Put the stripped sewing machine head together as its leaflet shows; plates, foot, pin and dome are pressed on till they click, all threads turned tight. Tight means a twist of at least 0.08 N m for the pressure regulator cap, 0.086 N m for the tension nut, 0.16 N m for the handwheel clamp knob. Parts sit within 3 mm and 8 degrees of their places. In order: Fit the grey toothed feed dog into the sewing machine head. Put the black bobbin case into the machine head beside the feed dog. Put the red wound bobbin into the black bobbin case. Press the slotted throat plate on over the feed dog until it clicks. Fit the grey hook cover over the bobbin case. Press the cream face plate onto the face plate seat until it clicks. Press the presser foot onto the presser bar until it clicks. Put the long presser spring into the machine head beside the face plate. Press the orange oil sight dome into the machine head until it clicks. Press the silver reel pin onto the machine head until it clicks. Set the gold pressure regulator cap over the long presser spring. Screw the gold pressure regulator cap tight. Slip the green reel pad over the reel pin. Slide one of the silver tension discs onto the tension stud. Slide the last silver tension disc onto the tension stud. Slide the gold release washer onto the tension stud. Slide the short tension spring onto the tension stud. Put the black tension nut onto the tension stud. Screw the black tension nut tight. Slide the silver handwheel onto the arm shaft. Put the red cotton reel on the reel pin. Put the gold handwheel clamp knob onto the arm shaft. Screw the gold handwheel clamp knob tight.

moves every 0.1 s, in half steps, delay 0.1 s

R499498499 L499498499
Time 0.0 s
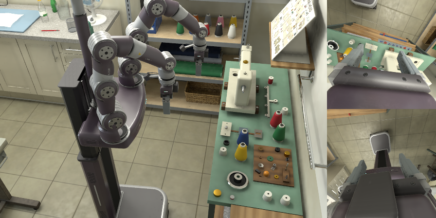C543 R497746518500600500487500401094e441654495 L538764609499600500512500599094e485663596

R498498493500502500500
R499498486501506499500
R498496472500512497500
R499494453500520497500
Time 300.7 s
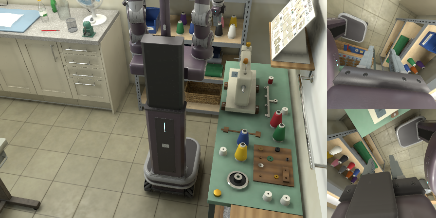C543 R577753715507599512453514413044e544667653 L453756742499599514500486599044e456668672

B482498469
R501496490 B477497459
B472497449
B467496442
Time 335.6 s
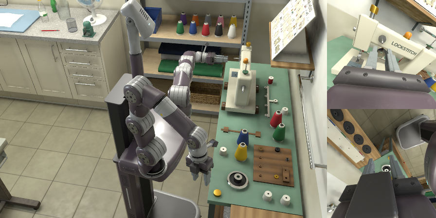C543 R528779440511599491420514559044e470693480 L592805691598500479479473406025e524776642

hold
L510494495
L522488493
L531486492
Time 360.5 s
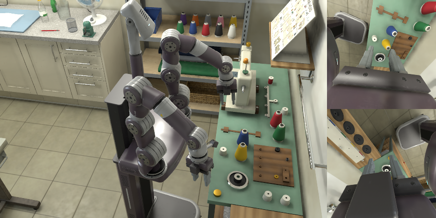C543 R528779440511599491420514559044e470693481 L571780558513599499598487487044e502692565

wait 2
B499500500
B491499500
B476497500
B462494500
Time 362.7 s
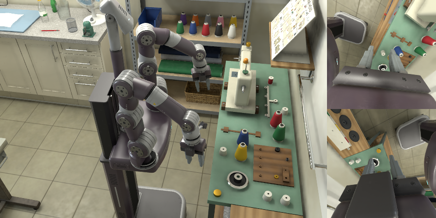C543 R526779465512599494409514540044e461693492 L543780591513599502599487509044e473692582

B517520572
B518522576
B519523579
B519523580
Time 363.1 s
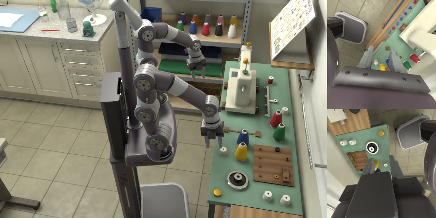C543 R551779493514599497402514516044e484693505 L537780619512599505594487533044e471692595

B519523583
B519523582
B519524583
B519524581
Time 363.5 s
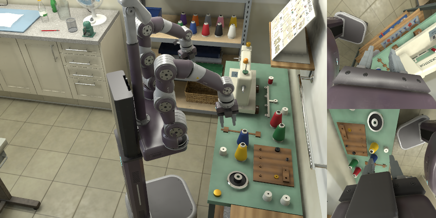C543 R567779522514599500401514494044e497693517 L525780642511599508584487552044e467692603

B519523579
B519522579
B517521574
B516520570
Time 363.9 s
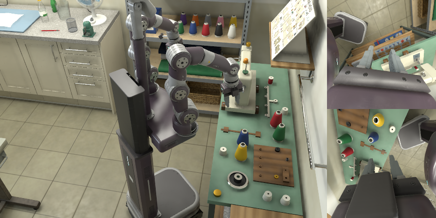C543 R578779563513599504406514468044e512693541 L505781667508599510567487573044e459692614

B516519567
B515517561
B514516556
B512513549
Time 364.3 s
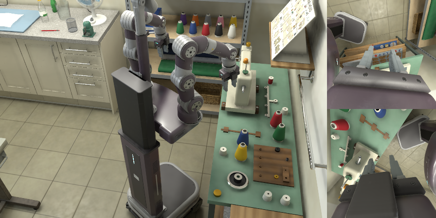C543 R578779593512599506415514450044e518693558 L486780680506599512551487585044e452692619

B510512543
B509510537
B507508528
B505506521
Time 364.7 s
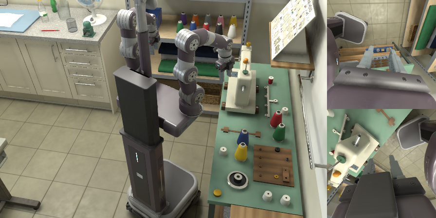C543 R575779612511599508421514440044e520693568 L473780687505599512540487591044e447692622

B503504513
B502501506
hold
hold
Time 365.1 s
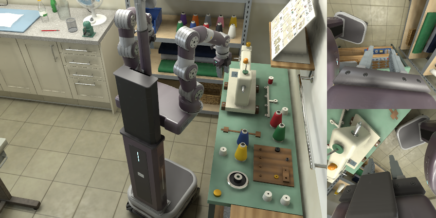C543 R573779617511599508424514437044e520693571 L469780688504599513537487592044e446692622

hold
hold
hold
R504504493500504500500
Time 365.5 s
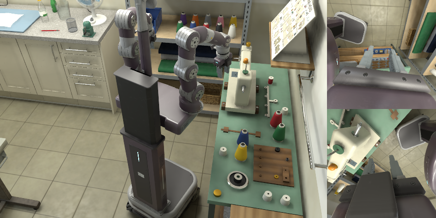C543 R574779616511599508423514437044e520693570 L469780688504599513537487592044e446692622

R512510484499510501500
R521518468499518501500
R529526456499526501503
R534532447497532503500
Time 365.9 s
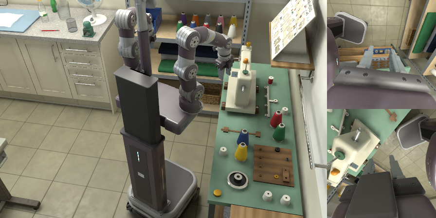C543 R577782611511599507417513445046e521693572 L469780688504599513537487592044e446692622

R536534441497536503500
R537536440497536503500e532496518
R536536438497536503500e539496516
R536536438499536501500e543500512
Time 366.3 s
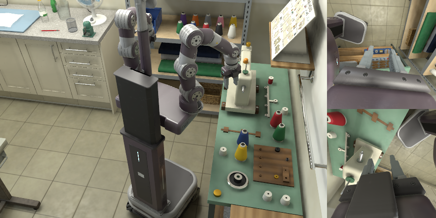C543 R584789600509600504407510465047e526692576 L469780688504599513537487592044e446692622

R537536437497536500500
R536536436496536502500
R534536437497534503503
R534536437499536501500
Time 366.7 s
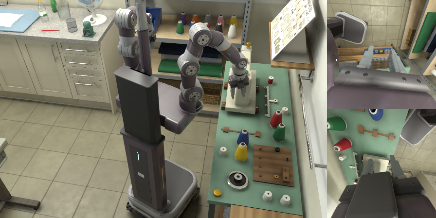C543 R592797587507600501401507491047e537693578 L469780688504599513537487592044e446692622

R534536434497536500500
R533536433496536502500
R533536436497534500500
R533536433499536501500
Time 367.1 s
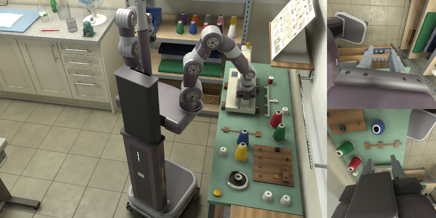C543 R600806571505600498402505521050e552697574 L470780688504599513537487592044e446692622

R533538430499536501500
R533538433499536501500
R531538432499536501503
R531538432497534500500
